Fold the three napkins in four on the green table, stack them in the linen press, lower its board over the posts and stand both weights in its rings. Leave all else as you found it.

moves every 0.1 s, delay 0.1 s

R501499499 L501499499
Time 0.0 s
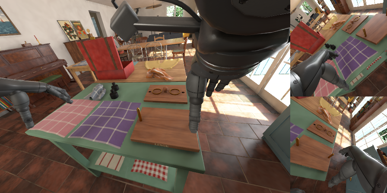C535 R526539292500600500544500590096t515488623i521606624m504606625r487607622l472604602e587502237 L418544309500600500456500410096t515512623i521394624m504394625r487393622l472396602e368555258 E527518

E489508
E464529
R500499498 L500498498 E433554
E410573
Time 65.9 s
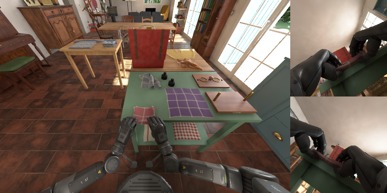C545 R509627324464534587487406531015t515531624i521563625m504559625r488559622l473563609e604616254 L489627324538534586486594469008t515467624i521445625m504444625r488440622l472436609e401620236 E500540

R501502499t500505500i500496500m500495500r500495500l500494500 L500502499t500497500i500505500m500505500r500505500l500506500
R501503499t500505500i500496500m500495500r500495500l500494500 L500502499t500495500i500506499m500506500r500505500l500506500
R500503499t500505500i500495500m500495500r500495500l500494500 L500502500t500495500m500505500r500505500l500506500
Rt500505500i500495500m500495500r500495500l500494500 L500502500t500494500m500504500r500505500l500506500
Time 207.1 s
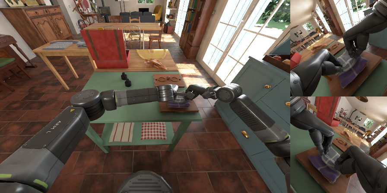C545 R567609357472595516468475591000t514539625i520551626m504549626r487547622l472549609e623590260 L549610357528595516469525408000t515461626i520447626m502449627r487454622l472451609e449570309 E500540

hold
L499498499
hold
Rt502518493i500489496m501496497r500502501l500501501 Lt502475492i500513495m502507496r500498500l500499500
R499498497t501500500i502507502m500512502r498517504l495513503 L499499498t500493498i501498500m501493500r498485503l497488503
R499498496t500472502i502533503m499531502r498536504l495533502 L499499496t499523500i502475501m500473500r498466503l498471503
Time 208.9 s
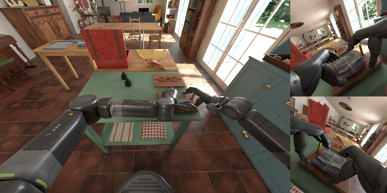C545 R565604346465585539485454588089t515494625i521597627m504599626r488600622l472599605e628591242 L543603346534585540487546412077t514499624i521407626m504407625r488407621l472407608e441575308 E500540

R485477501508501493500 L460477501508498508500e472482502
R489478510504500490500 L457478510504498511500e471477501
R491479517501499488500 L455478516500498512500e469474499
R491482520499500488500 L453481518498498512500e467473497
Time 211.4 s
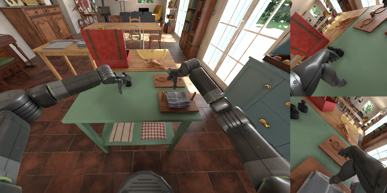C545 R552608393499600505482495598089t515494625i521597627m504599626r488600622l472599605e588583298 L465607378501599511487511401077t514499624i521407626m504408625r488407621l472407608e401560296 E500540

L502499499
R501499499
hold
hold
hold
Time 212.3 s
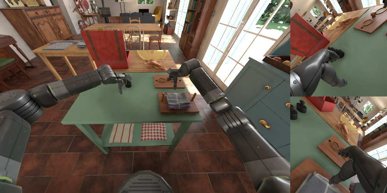C545 R553608394499600506482494598089t515494625i521597627m504599626r488600622l472599605e589584299 L465607379501599511487512401077t514499624i521407626m504408625r488407621l472407608e401560297 E500540

B548496501
L500501502 B550496501
B549496501
B544497501
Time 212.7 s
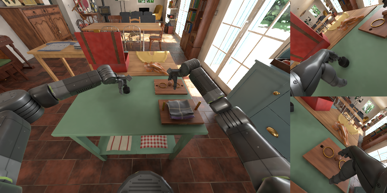C545 R552609393499600505482495598089t515494625i521597627m504599626r488600622l472599605e588583297 L465608378501599510487510401077t514499624i521407626m504408625r488407621l472407608e401560296 E500540

B535497501
B522498500
B509499500
hold
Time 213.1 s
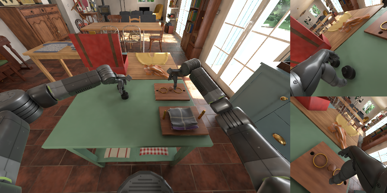C546 R552609392499600505482495598089t515494625i521597627m504599626r488600622l472599605e589583295 L465607377501599510487510401077t514499624i521407626m504408625r488407621l472407608e401559294 E500540

hold
hold
hold
hold
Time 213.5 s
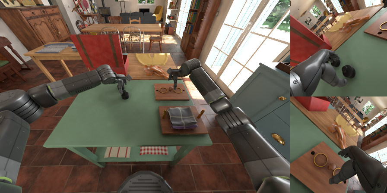C545 R552608393499600505482495598089t515494625i521597627m504599626r488600622l472599605e589583298 L465607379501599511487511401077t514499624i521407626m504408625r488407621l472407608e401560297 E500540

hold
hold
hold
hold
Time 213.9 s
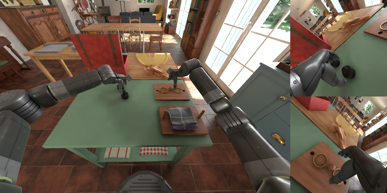C545 R552608393499600505482495598089t515494625i521597627m504599626r488600622l472599605e589583298 L465607378501599510487511401077t514499624i521407626m504408625r488407621l472407608e401560296 E500540

hold
Ri501506498
Rt500499500m500501500r500493500l500499501
Rt500496499i502507498m501503500r500464492l501485505
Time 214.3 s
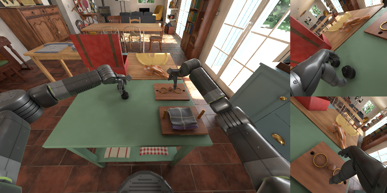C545 R552608393499600505482495598090t515494625i521598626m504599626r488599622l472599605e589583298 L465607378501599510487511401077t514499624i521407626m504408625r488407621l472407608e401560296 E500540

Rt500495499i502507498m502506500r501444470l505452497
Rt500495499m502506500r502451453l507440471
Ri501504499r502476454l505459453
Rr500495474l502487459
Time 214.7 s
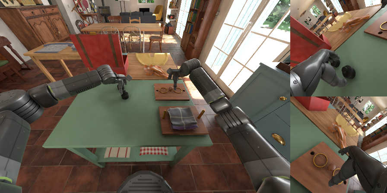C545 R552608393499600505482495598096t515489623i523605625m506605626r489541585l478542591e589583298 L465607378501599510487511401077t514499624i521407626m504408625r488407621l472407608e401560296 E500540

Rr501500489l500501481
Rr500501497l501500497
Rr501500498l500500498
Rr500500499
Rl500500498
Rl500500499
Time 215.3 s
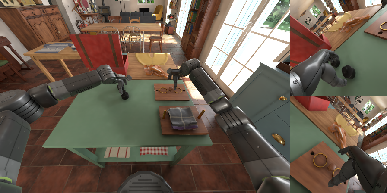C545 R552608393499600505482495598096t515488623i523604625m506606626r490540566l478539560e589583298 L465607378501599510487511401077t514499624i521407626m504408625r488407621l472407608e401560296 E500540

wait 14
R500501499t500508502i500496501m500497500
R501505499t500514502i500491501m500491500
R501509499t500516501i501489500m500489500
R502511500500501500500t500511500m500489500
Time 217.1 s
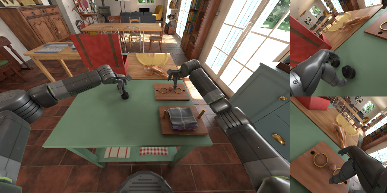C545 R553610393499600505482495598086t515498625i523597627m506600626r490540566l478539560e589584298 L465607378501599510487511401077t514499624i521407626m504408625r488407621l472407608e401560296 E500540

R502512500t500509500i500493499m500489500
R501512499t500510500i500489500m500488500
R500510499t500506500i500488500m500488500
R500509499i500495500m500495500
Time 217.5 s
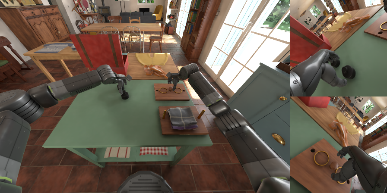C545 R553615393499600505483495598060t515511625i524585626m506586626r490540566l478539560e588586297 L465607378501599510487511401077t514499624i521407626m504408625r488407621l472407608e401560296 E500540

R500509499t500502500i500496500m500495500
R500509499t500501500i500499500m500499500
R500509499t500507499i500495500m500496499r500500498l501500498
R500509498t500499500i500499500m500499500r500501500l501500500
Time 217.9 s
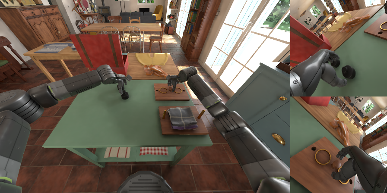C545 R553620393499600505483495598051t515514625i524579625m506580625r490540566l478539560e588588296 L465607378501599510487511401077t514499624i521407626m504408625r488407621l472407608e401560296 E500540

R500507499t500506499i500497499m500496499r500500499l501500499
R500504499t500498500i500501500m501500500r500500501l500500501
R500502499t500499500
hold
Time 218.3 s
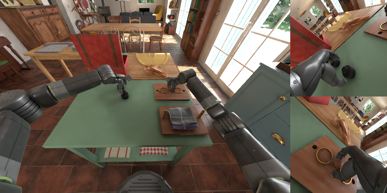C545 R553623393499600505483495598048t515515624i524578625m507578625r490540566l479539560e588589295 L465607378501599510487511401077t514499624i521407626m504408625r488407621l472407608e401560296 E500540

R500499499i500501500m500501500
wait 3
Rt500506500i500494500m500495500
Rt500511500i500489500m500489500
Rt500512500i500488500m500488500
Rt500511500i500488500m500488500
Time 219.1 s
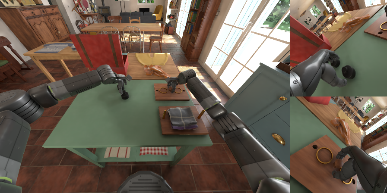C545 R553623393499600505483495598036t515521624i524572625m507572625r490540566l479539560e588589295 L465607378501599510487511401077t514499624i521407626m504408625r488407621l472407608e401560296 E500540

Rt500510500i500495500m500493500
Rt500503500i500494500m500498500
Rt501503499i499497499m500498499
Rt501511496i499493498m499494497r500500498l500501498
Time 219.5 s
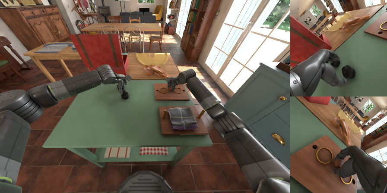C545 R553623393499600505483495598022t515528625i524565626m507566626r490540566l479539560e588589295 L465607378501599510487511401077t514499624i521407626m504408625r488407621l472407608e401560296 E500540

Rt502519494i498490497m499490496r500500497l501500497
Rt502520493i498489496m499490496l501500497
Rt502520493i498489496m500489496r500500497l501501497
Rr500500497l501501497
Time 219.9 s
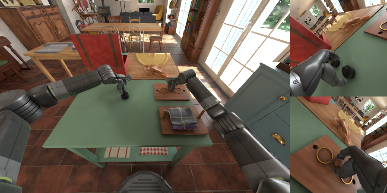C545 R553623393499600505483495598019t515529624i524564625m506564625r490540563l479539557e588589295 L465607378501599510487511401077t514499624i521407626m504408625r488407621l472407608e401560296 E500540

hold
Rr500500497l500500498
hold
Rr500501497l500500498
hold
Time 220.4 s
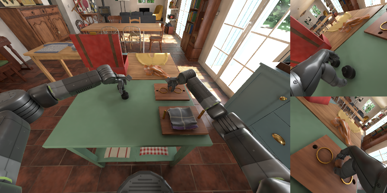C545 R553623393499600505483495598019t515529624i524563625m507564625r490540559l479540554e588590295 L465607378501599510487511401077t514499624i521407626m504408625r488407621l472407608e401560296 E500540

hold
R500496499r500501499l500501499
R500493499
R500488499
R500482499r499501499l500501499
R500477498
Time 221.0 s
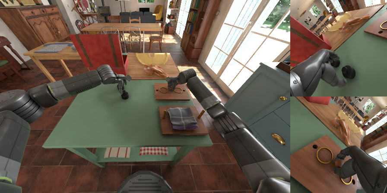C545 R553622393499600505483495598020t515529624i524563625m507564625r490541557l478541552e588589295 L465607378501599510487510401077t514499624i521407626m504408625r488407621l472407608e401560296 E500540

R500471495
R500467492
R500463489
R501463484500499500500
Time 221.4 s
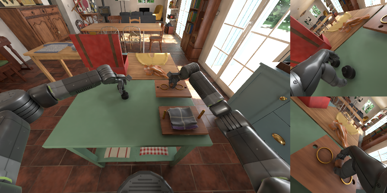C545 R553612391499600505483495598020t515529624i524563625m507564625r490542556l478542551e589586296 L465607378501599510487511401077t514499624i521407626m504408625r488407621l472407608e401560296 E500540

R501464478
R502467470
R501470464e520496490
R502475459e523499487
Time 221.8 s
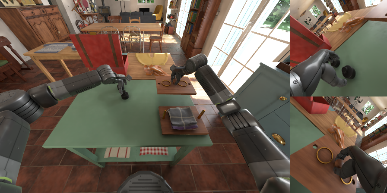C545 R554597381499600505482494598020t515529624i524563625m507564625r490542556l478542551e597583293 L465607378501599510487511401077t514499624i521407626m504408625r488407621l472407608e401560296 E500540

R503481456e522501485
R502488454
R502493453
R502498451
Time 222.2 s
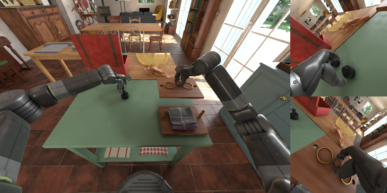C545 R554590363499600506482494598020t515529624i524563625m507564625r490542556l478542551e606585286 L465607378501599510487511401077t514499624i521407626m504408625r488407621l472407608e401560296 E500540

R503500451
R502500452
R502501453
R502503458
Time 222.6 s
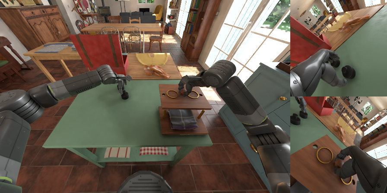C545 R555591346499600506482494598020t515529624i524563625m507564625r490542556l478542551e613587279 L465607378501599510487511401077t514499624i521407626m504408625r488407621l472407608e401560296 E500540

R501506464
R501507473
R501505482
R500502490
